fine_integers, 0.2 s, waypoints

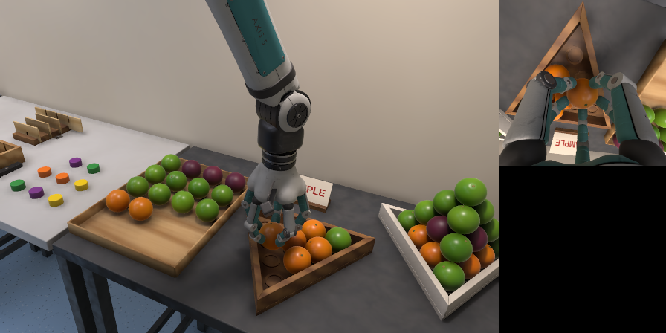R 606 -66 942, 0 0 -100, 28 96 0, 45, tips 0 -30 146, 28 -9 146, 18 25 146, -18 24 146, -30 -10 146. Base. Camera 194 -467 1404, 57 66 -49, 77 -64 4
60564,-6610,94196,4487,31082,27,4486,0,-3020,14621,2840,-926,14619,1808,2496,14606,-1793,2438,14629,-2975,-962,14607,0,0,0

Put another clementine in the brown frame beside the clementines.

60507,-6564,93316,4479,31075,26,2989,0,-2071,14230,1454,-449,14003,955,1305,14029,-938,1282,14028,-1476,-488,13988,-15,10,0
